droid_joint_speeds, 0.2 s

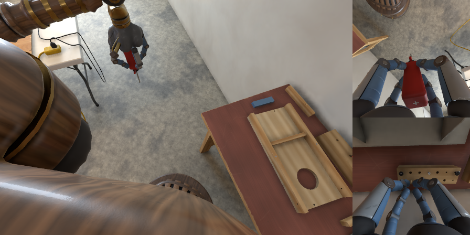R joints 100 86 -123 58 105 -60 -42, 270 -970 99, 0 0 -100, 100 -5 0, 18, tips 0 -19 179, 19 0 179, 0 19 179, -19 0 179. L joints 82 83 -88 128 84 -97 14, 509 413 334, 2 3 -100, -85 53 0, 47, tips 0 32 178, 27 -5 176, -8 -34 178, -40 5 179. Torso joints 453. Base. Camera 91 24 876, 41 18 -89, 41 -91 0

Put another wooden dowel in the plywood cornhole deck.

[-0.04, -0.10, 0.01, -0.13, -0.04, 0.03, -0.07, 0.91, 0.000, 0.000, 0.000, 0.000, 0.000, 0.000, 0.000, 0.000, 0.000, 0.000, 0.000, 0.000, 0.00, 0.00, 0.00, 0.00, 0.00, 0.00, 0.00, 0.84, 0.000, 0.000, 0.000, 0.000, 0.000, 0.000, 0.000, 0.000, 0.000, 0.000, 0.000, 0.000, 0.000, 0.000, 0.000, 0.00]
